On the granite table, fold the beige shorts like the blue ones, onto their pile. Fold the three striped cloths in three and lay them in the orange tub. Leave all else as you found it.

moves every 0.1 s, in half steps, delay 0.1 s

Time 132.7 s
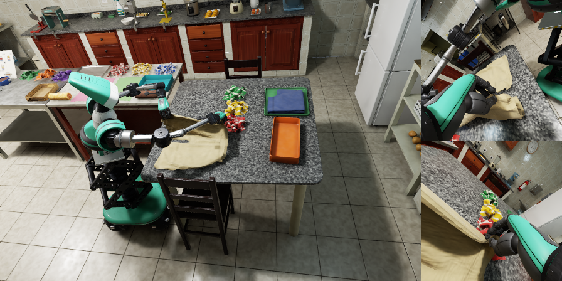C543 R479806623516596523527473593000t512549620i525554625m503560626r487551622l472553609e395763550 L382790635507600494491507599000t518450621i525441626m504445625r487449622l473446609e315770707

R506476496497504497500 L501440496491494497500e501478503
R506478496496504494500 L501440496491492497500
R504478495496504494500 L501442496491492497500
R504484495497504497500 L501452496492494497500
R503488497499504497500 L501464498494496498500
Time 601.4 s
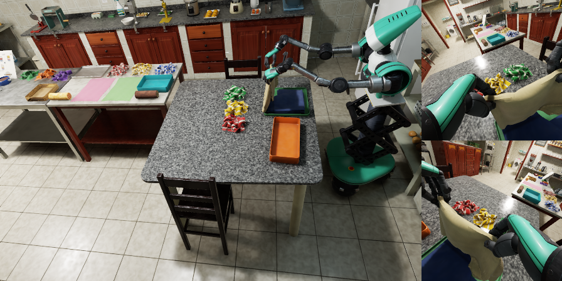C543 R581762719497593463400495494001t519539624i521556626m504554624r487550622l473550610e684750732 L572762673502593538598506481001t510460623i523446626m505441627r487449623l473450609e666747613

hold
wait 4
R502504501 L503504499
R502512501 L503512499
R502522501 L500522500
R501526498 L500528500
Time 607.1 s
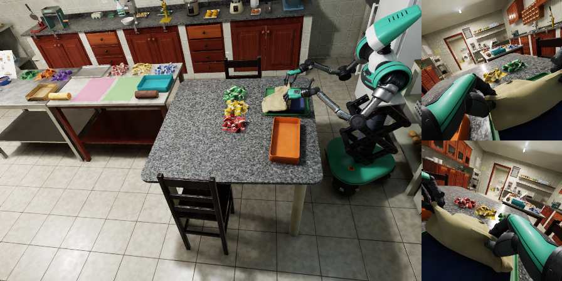C543 R615801713460585465409459505001t519539624i521557627m504554624r487550622l473550610e732806740 L605801666470585544590541483001t510460623i523446626m505441627r487450623l473450609e695797580

R522524497500506517500 L522524497504500518500e539522486
R523524495500504517500 L522524497505500517500e543526492
R523524495502504518500m501490495 L520524497505500517500e544526495
R523524495502504518500 L520524497502500518500
R522526497502504518500 L522524497502500518500
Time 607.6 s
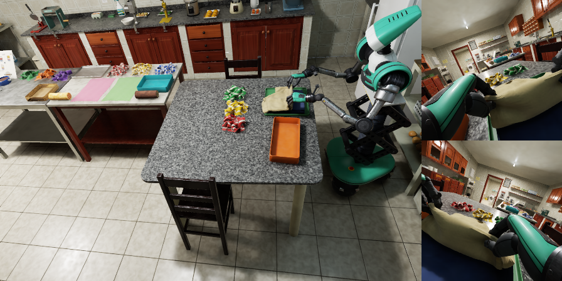C543 R620807712446578468417445508001t519540624i521557627m504555625r487550622l473550610e745811736 L610807666458578546582554484001t510460623i523446626m505441627r487450623l473450609e705803577

R522524497502504518500 L525524496504500518500
R523524495502506518500 L523524495504500518500
R523522495502506518500 L523524495504500518500
R524522494502504518500 L523522495504500518500
R525520496502504518500 L525520496503500516500
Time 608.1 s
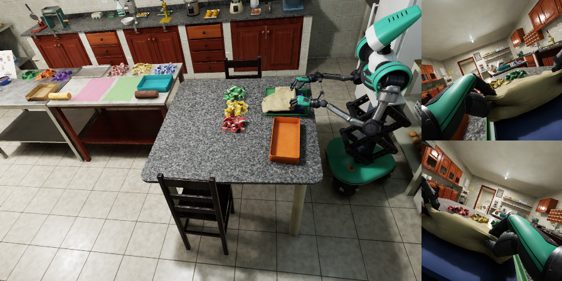C543 R625812711433568472427433510001t520540624i521557627m505555625r487550622l473550610e757813732 L616812665446568549572568486001t510460623i523446626m505440627r487450623l473450609e719809579

R527520495501504515500i498475488 L525518496503500516500
R527520495502502513500 L525518494503500516500
R525518494502502513500 L527518495504498514500
R528518493502502513500 L527516495502498513500
R530518494502502511500r502493497 L527514495502500513500
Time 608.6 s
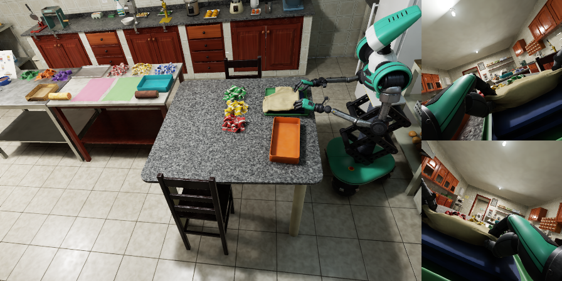C543 R632816710423558475438422511002t520540624i522557627m505555625r487552622l473550610e767812731 L622817664437559550562577488001t510460623i523446626m505440627r487450623l473450609e735814586

R530516494502502511500 L530514494502500513500
R530516494502502511500 L530514494504500512500
R525516494501502509500 L525512496503500510500
R519514494501502504500 L518510496500500506500
R510512495500500500500
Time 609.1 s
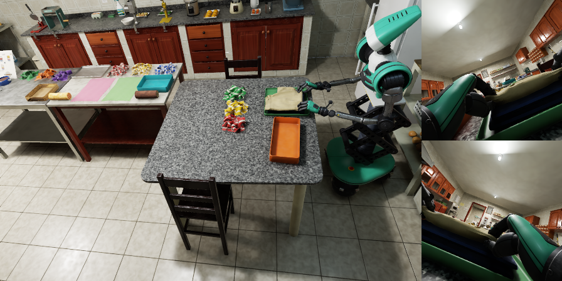C543 R638818709416549478448415510002t520540624i522557627m505556625r487553623l473550610e774811730 L629819662430550552553584490002t510459623i523445627m505440627r487450623l473450609e749815596

L503504499
R503512499 L500504500500500500500
hold
hold
hold
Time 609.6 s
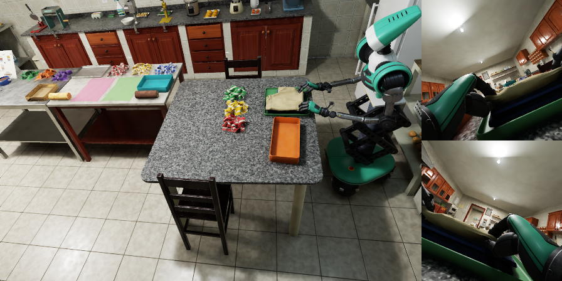C543 R639818709415547478450414510002t520540624i522557627m505556625r487553623l473550610e775810730 L630819662429548552551586491002t511459623i523445627m505440627r487450623l473450609e751815598

R503502499498500493500 L500496500499500496500
R500496500499500491500t501536480 L500490500498500495500t509465481
R500496500t499528486i498481491m500491496r501495497l499502500 L498488499t508473487i497519491m500512494r500500499l499498500
R498498499t497511496i498491496m499497498r500501498l498507500 L496492501t506490497i498507497m499507497r500496499l499495500
R498498499t495497500i498501499m499503500r500508499l499509500 L496492501t505505501i500497499m499501498r501492500l499488501
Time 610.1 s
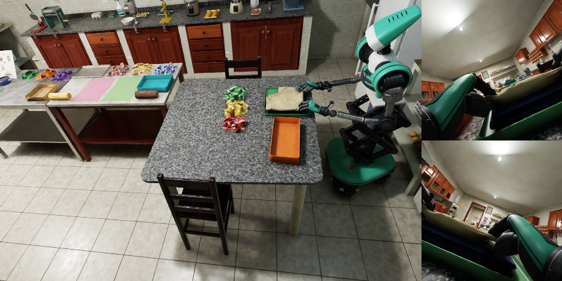C543 R639817709416550478447415510002t520539624i523557627m505556625r487552622l473550610e775811729 L630818662430550551552585490002t510459623i521445626m505440627r487450622l473450609e750815595

R496496501t494497500i497500499m499501500r500505499l500506500 L496494501t506504501i502499499m500502498r501493500l500494500
R496494501t494492500i498505499m500506500r501510500l501507500 L497492501t506508501i501494499m500497499r500491500l500494499
R496492501t496496500i499502499m500502500r500503500l501504500 L497492501t504504500i501497499m500499499r500497499l501497499
R497492501t497492499i499508499m500508499r500507500l500507500 L497492501t503508500i501492499m500494500r500493500l500493500
R497494501t500497500i500503500m500503500r500501500l500504500 L496494501t501503500i500498500m500498500r500497500l500495500
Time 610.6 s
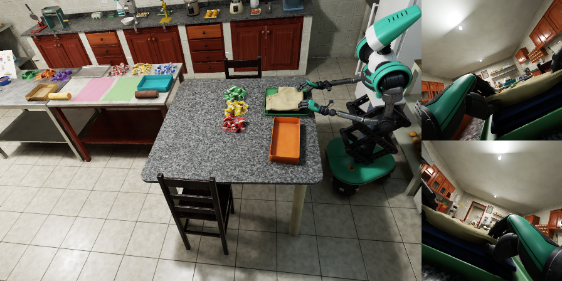C543 R639817709416550478447416510014t514532624i520561625m504561625r488562621l472561610e775811729 L630817662430550551553584490014t516468625i521439625m504439625r488439622l472439609e748815594

R496494501t501495500i501506500m500506500r500506500l500507500 L496494501t499505500i499494501m500493501r500493500l500492500
R496494501r500504500 L497496501t498502500i499497501m500496500r500496500l500495500
R496494501t501495500i501506500m500505500r500506500l500507500 L497494501t498505500i500494500m500493500r500494500l500493500
R497494501r500504500 L497494501m500496500r500496500l500496500
R497496501
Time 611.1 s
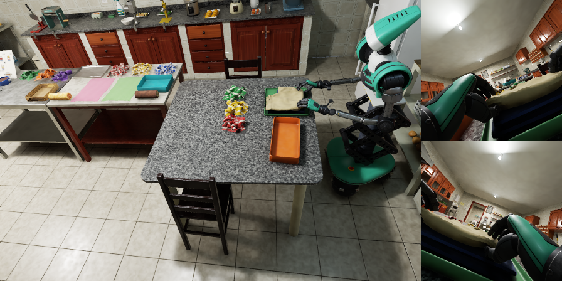C543 R638815709417550478447416510027t515526624i521568625m504568625r487568621l473570610e774811729 L629815662430550551553584490027t515474624i521432626m504432625r488432622l472430609e747815593

R500498500 Li500499500
R507500498 L507500498
R516500497 L514500496
R523498495 L523498495
R527496495 L527496495
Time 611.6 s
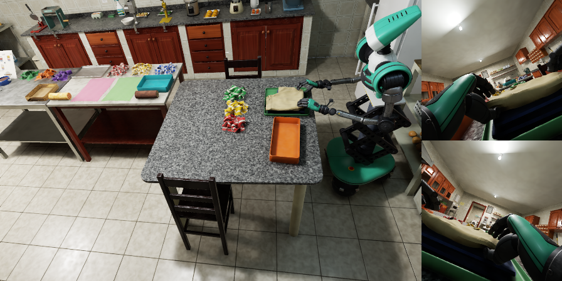C543 R639815709417550478447416510032t515523624i521571625m504570625r487571621l473573610e775811728 L630815662430550551553584490032t515477625i521430625m504430625r488429622l473427609e748815593

R531496496 L532496494
R534496495 L532498492
R532496492 L534496493
R532490492 L532490494
R529484496 L529484496
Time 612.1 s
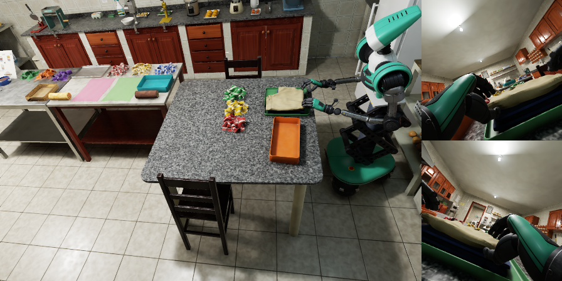C543 R647814707417550478447416510032t515523624i521571625m504570625r487571621l473573610e783808728 L638814661430550551553584490032t515477625i521430625m504430625r488429622l473427609e756813592

R523480495 L525482496
R514486496 L514486496
R504494499 L504494499
hold
hold
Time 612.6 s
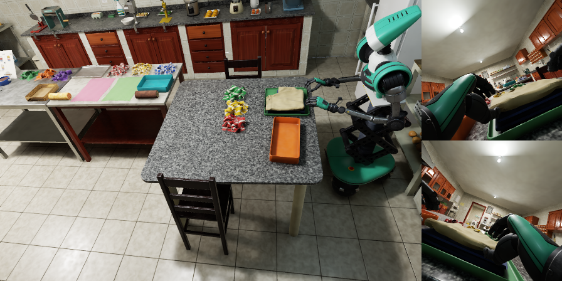C543 R652810706416550478447416510032t515523624i521571625m504570625r487571621l473573610e788806727 L643811660430550551553584490032t515477625i521430625m504430625r488429622l473427609e760812589

R500488506502498494500t500499500m500501500r500501500l500501500 L497486497495502496500i500499500m500499500r500499500l500499500
R500474513505496487500t500498500i500502500m500503500r500503500l500503500 L494470494491504490500t500502500i500498500m500497500r500497500l500497500e440494417
R497456520509494480500 L489452490486506485500e398478376
R492448527511492474500t500497500i500503500m500503500r500503500 L486446486481508481500t500502500i500498500e367456366
R491442531512490472500t500497500i500503500m500502500l500502500 L484442486478508479500t500503500i500497500m500498500r500498500l500498500e358438381
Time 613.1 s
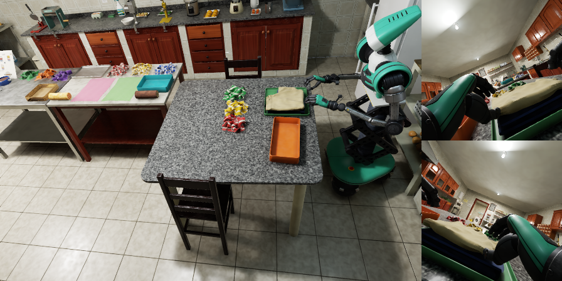C543 R652806709421558478440420506035t515522624i521572625m504572625r487573621l473575610e787806729 L642806659435557550557580484036t515478625i521428625m504427625r488427622l473425609e749810575

R489444532515490471500t500497500m500503500r500502500l500502500 L481444487476508477500i500498500e365430409
R488444534515492471500t500497500i500503500r500502500l500503500 L479444486476508477500t500503500i500497500m500497500r500497500l500497500
R485446535513492471500t500497500m500503500r500503500 L478446486476510477500
R484446533511492470500i500503500r500503500l500503500 L477446488477508475500t500503500i500497500m500497500r500497500l500497500
R482448532511492470500t500497500m500503500 L474446489480508474500
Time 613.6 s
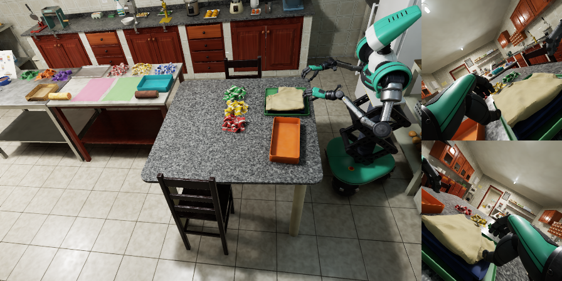C543 R649792717441578480422438492043t515518624i521576625m504576625r487576621l473579610e772804747 L637793654451578540570562464042t515482625i521424625m504424625r488424622l473422609e716793554

R477450534509494469500i500503500r500502500l500503500 L472448490482508474500t500503500i500497500m500497500r500497500l500497500
R475450536507494469500t501497500m500502500r500502500 L468450489482506472500i500498500m500498500r500498500l500498500
R471450534507494469500i500503500m500502500r500503500l500503500 L463450491482506472500t501503500i500497500m500497500r500497500l500497500
R468452535507494469500t500498500m500502500 L460450492482506472500
R464454536507494469500t500497500i500502500m500503500r500503500l500502500 L458450493482506472500t500503500i500497500m500497500r500497500l500497500
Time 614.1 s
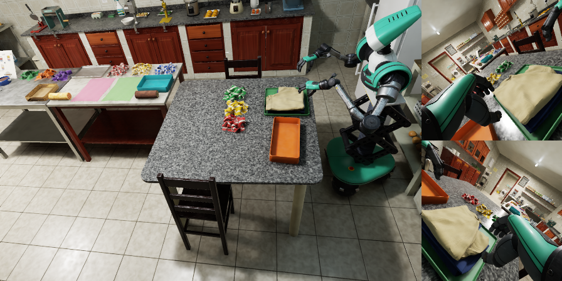C543 R644780726466593484408463483051t515514624i521580625m504579625r487580621l473582610e747792765 L630780651474593527579537451049t515485625i521421625m504421626r487420622l473418609e696780556

R459454536507494469500i499502500 L454452492482506472500
R458452536506494470500t500497500i499503500m501503500r500503500l500502500 L450456493482506474500t500503500i500497500m500497500r500497500l500497500
R456454535508494471500 L451458495483506475500l500499500
R463462527506494477500t500498500i500502500m500502500r500502500l500502500 L459464496487504478500t500503500i500498500m500498500r500498500l500498500
R474472520504496482500 L469474497490504486500l500499500
